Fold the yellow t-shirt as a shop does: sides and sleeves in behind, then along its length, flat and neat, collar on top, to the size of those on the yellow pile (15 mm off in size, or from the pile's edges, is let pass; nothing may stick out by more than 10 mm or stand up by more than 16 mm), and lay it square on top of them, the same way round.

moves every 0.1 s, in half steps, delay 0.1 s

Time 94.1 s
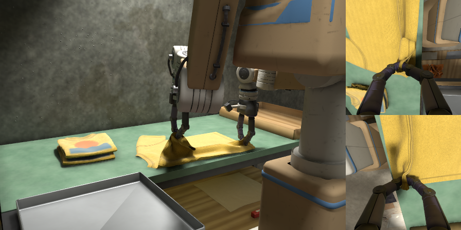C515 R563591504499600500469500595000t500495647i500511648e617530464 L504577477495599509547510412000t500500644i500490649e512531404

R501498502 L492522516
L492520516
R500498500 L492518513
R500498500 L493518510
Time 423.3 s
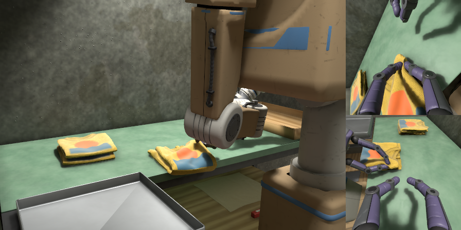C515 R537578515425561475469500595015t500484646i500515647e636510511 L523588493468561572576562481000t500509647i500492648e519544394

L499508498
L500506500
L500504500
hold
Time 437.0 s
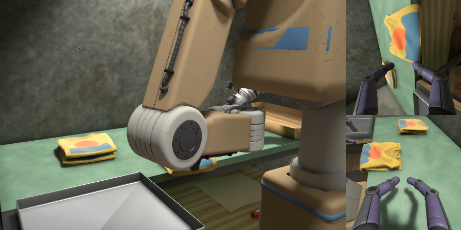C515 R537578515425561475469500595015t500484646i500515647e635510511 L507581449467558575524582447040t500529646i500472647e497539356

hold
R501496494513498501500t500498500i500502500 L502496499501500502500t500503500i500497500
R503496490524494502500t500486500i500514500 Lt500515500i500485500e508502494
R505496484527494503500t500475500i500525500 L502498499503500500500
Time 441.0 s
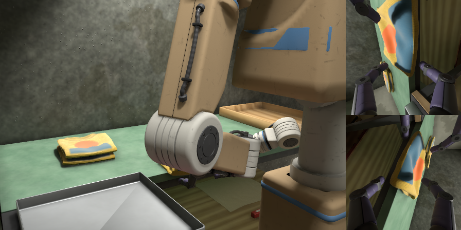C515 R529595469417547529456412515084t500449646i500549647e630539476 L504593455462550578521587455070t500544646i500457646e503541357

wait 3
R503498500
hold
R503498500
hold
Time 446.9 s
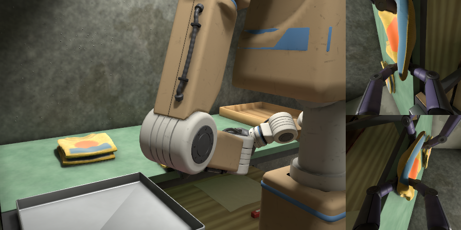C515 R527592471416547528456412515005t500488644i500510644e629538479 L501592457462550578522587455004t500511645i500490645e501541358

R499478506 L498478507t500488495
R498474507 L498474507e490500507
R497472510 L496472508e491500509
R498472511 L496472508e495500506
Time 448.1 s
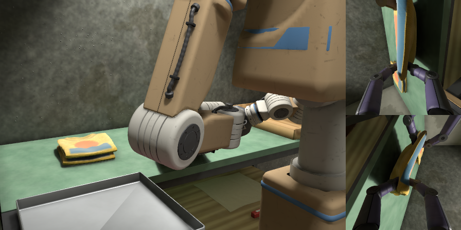C515 R524576478417547530456412517005t500488644i500510644e629533488 L497576464463549579521587455004t500511645i500490645e496540361

R495466514500504500500 L493464518500504500500
R495466514500504500500 L491464519500504500500
R495466514501504502500 L491464519500504500500
R493464515501506502500 L491464519501506502500
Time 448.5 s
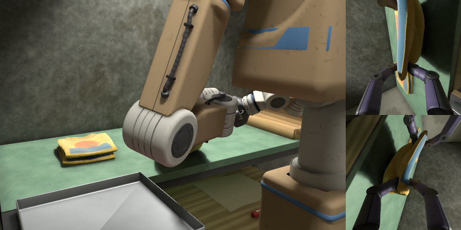C515 R523570481418547532456412518005t500488644i500510644e628531490 L495569468466550580520587454004t500511645i500490645e494540364

R493464515500506500500 L490464520501506502500
R493464515500506500500e488488514 L488462521500506500500
R495464516500506500500 L489462523500506500500
R495464516500506500500 L489464523500506500500
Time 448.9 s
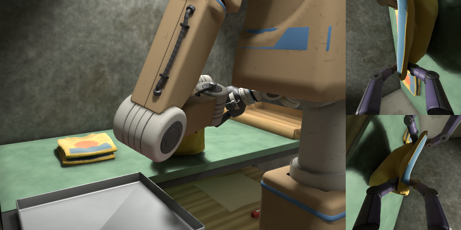C515 R521563484419547535457412520005t500489644i500510644e626529492 L493562473469550581517587454004t500511645i500490645e489539368

R495464516500506500500 L489464523500506500500e460482524
R493466518500506500500 L490464524500506500500
R491468519500508500500 L488466528500508500500
R490466520501508502500 L488464531500508500500
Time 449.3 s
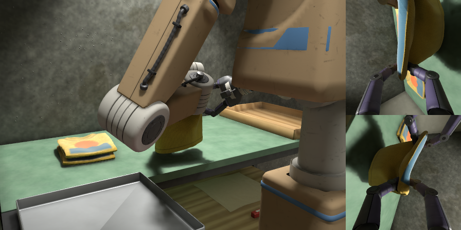C515 R519556488421547539458412522005t500489644i500511644e624528494 L490554478472550582515587453004t500511645i500490645e482536372

R488466521501508502500 L488464531500508500500
R489464525500508500500 L486464532500510500500
R490468524500508500500 L486470532500510500500
R489470523500508500500 L488472531500510500500
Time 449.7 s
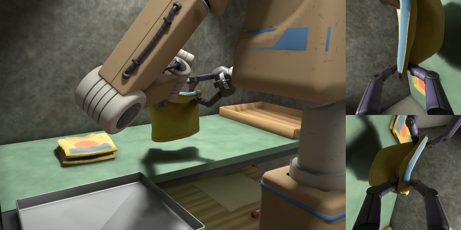C515 R516549494423547543459412524005t500489644i500511644e621526494 L486547486477549584512587452004t500511645i500490645e472529377

R488474524500508500500 L489476533499510498500
R489478525502508499500 L488480531499508498500
R490482524500508500500 L490486530499508498500
R490484524500506500500 L488486531
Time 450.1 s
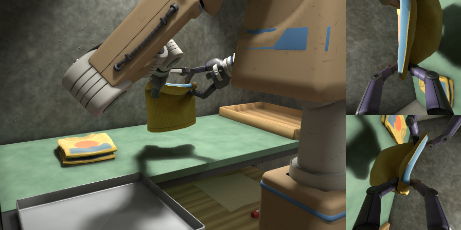C515 R512544499426547548460412526005t500489644i500511644e617525494 L483542493482549585510587451004t500511645i500490645e466524382

R490488524500504500500 L489486533500506500500
R490486527501504502500 L488486534500506500500
R490488527501504502500 L486488532500504500500e494484532
R489488525500504500500 L488490534500504500500
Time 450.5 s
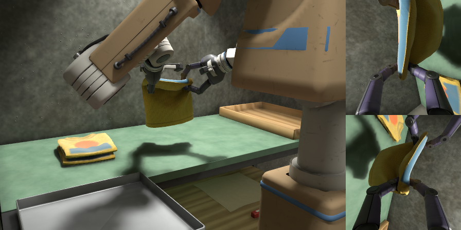C515 R510541505428547551462412528005t500489644i500511644e615525492 L480540500486550586508587451004t500511645i500490645e465522389

R491490521500504500500 L488490531500504500500
R493490520500504500500 L490488527500504500500
R493490520500504500500 L492490523500506500500
R495494516501504502500 L494492519
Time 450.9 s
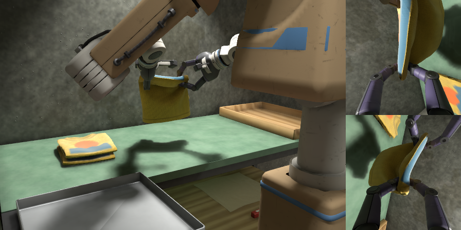C515 R507540511430548553462412529005t500489644i500511644e613525491 L477538507488550586507587451004t500511645i500490645e464519394

R497494510501504502500 L497494512500504500500
R501494504500504500500 L498494507500504500500
R502496503500504500500
R503496500
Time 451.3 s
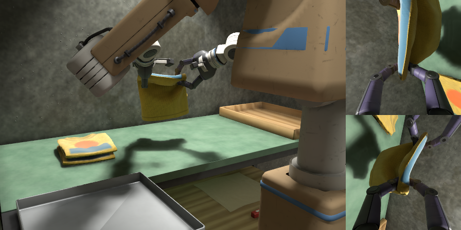C515 R505539514431547555463412530005t500489644i500510644e611524491 L475537511491550586505587451004t500511645i500490645e464518397

hold
hold
hold
hold
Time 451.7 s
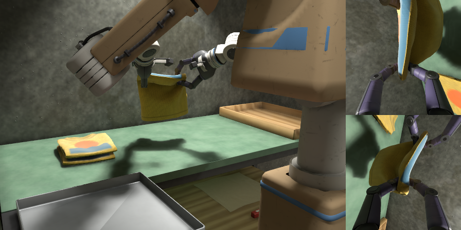C515 R505539514432547556464412530005t500489644i500511644e610524491 L475537511491550586505587451004t500511645i500490645e464518397

L504496499
R506496498
hold
hold
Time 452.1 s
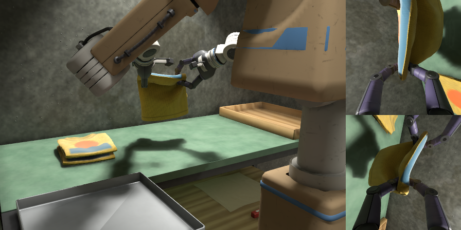C515 R505539514432547556464412530005t500489644i500511644e611524491 L475537511491550586505587451004t500511645i500490645e464518397

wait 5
B500500501
B500500509
B500500524
B500500541
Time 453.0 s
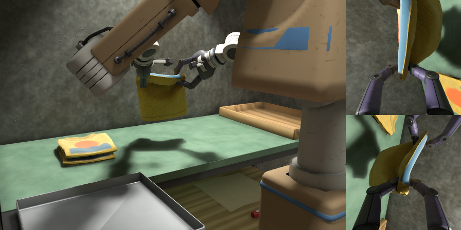C515 R503539513431547554463412530005t500489644i500511644e610524492 L473537509490550586506587451004t500511645i500490645e464518396

B500500554
B500500563
B500500566
B500500565
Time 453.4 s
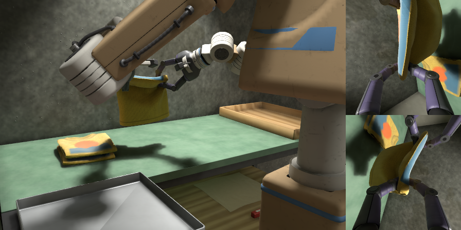C515 R487539498423547542459412523005t500489644i500511644e597523495 L458537489475550583514587452004t500511645i500490645e467518378

B500500556
B500500543
B500500530
hold
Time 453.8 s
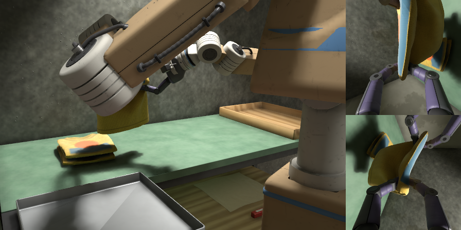C515 R474539482417547530456412516005t500489644i500510644e582523496 L447537469463550579521587455004t500511645i500490645e474518359

hold
B500500500
hold
hold
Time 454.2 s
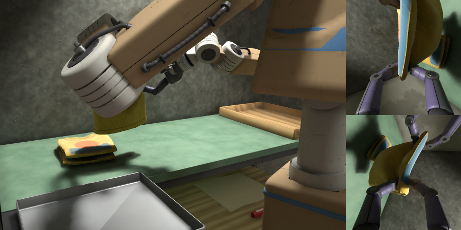C515 R473539481417547529455412516005t500489644i500510644e580524496 L446537468462550578522587455004t500511645i500490645e475518357

hold
hold
hold
hold
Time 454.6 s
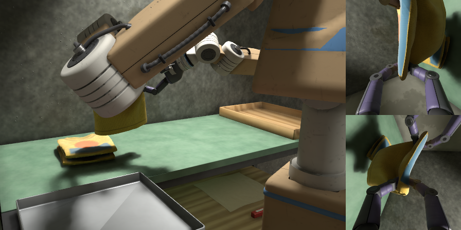C515 R473539481417547529456412516005t500489644i500510644e580524496 L446537467462550578522587455004t500511645i500490645e475518357

hold
hold
hold
hold
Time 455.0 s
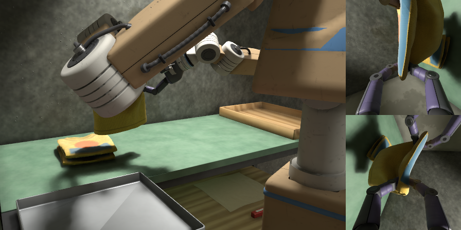C515 R473539481417547529455412516005t500489644i500510644e580524496 L446537468462550578522587455004t500511645i500490645e475518357

hold
hold
hold
hold
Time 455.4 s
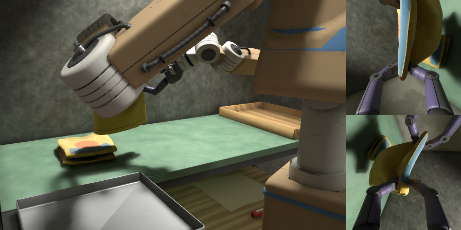C515 R473539481417547529455412516005t500489644i500510644e580524496 L446537468462550578522587455004t500511645i500490645e475518357

hold
hold
hold
hold
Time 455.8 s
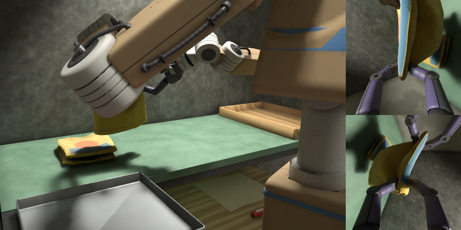C515 R473539481417547529456412516005t500489644i500510644e580524496 L446537468462550578522587455004t500511645i500490645e475518357

hold
R500498500 L500496500
R497498502501500502500 L497496502501500502500
R494498505501500504500 L491498504504500502500
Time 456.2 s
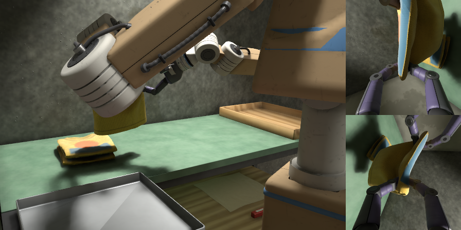C515 R473539481417547529456412516005t500489644i500510644e580524496 L446537468462550578522587455004t500511645i500490645e475518357

R488498507501500504500 L486498508504498502500
R481500509502500506500 L481498509505498504500
R477498509502500506500 L475498510505498504500
R475500510503498508500 L474498512508498504500
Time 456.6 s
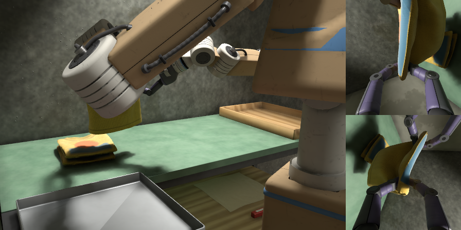C515 R469539483415544529459410515005t500489644i500511644e579523495 L442538469461546579521589458004t500511645i500490645e475518357

R472500513503498508500 L471496511508498504500
R471500514503500508500i500485494 L469498512508498504500
R469500515504500509500 L468498514509496506500
R468500514504498509500 L466500515509496506500
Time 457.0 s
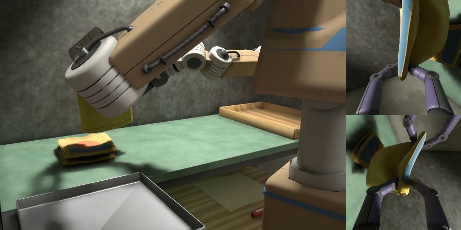C515 R461540486413539530464408513005t500489644i500511645e576522493 L434538472458541581519591464004t500511645i500490645e476518359

R468500514501498509500t500510496 L466498515509498506500
R469500515501500509500 L467498512509498506500
R472500513504500509500 L471498511508496504500
R474500512504498509500i500484493 L472496513508496504500
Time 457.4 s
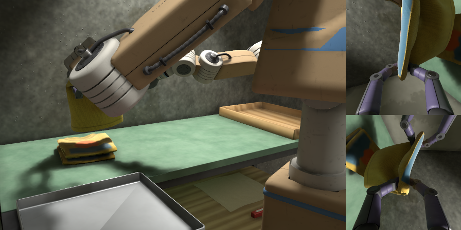C515 R454540489410532530469405511005t500489645i500511645e572520490 L426538475455534583516594470004t500511645i500490646e476519363

R477500512503498508500 L474496512506498505500
R481498511502500506500 L480498510505498504500
R486498508501500504500 L485498506504498502500
R492498506t500511496 L490496503504498502500
